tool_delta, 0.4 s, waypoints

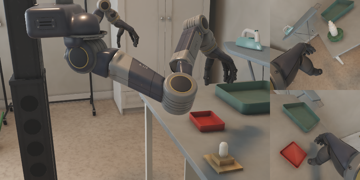R 301 320 1081, 0 100 0, 92 0 38, 72, tips 15 3 125, 21 90 126, 4 90 125, -12 91 122, -28 93 108. L -47 265 1596, 0 100 0, -97 0 -24, 73, tips 15 -3 124, 21 -91 125, 4 -91 125, -12 -92 122, -28 -93 108. Base. Camera 1312, -1 31 95, 100 2 0

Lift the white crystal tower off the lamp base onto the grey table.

R499500500500500501501t500500500i500501500m500500500r500500500l500501500 L500500500500500500499t500500500i500500500m500500500r500500500l500499500 B520614494
